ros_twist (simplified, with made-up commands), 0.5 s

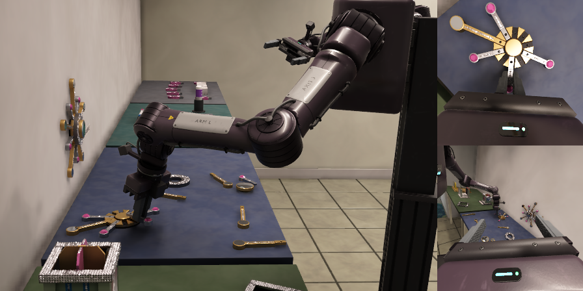R 331 -345 398, 40 91 -7, 85 -35 39, 110. L 546 302 37, 28 -9 -96, -32 -95 0, 10. Base. Camera 37 1344 539, 28 -92 -27, -96 -29 3

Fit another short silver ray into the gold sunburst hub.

right_twist: {linear: {x: -0.001, y: 0.000, z: 0.000}, angular: {x: 0.00, y: 0.00, z: 0.00}}
right_gripper: {position: 0.110}
left_twist: {linear: {x: 0.000, y: 0.000, z: -0.007}, angular: {x: 0.00, y: 0.00, z: 0.00}}
left_gripper: {position: 0.000}
cmd_vel: {linear: {x: 0.000, y: 0.000}, angular: {z: 0.000}}
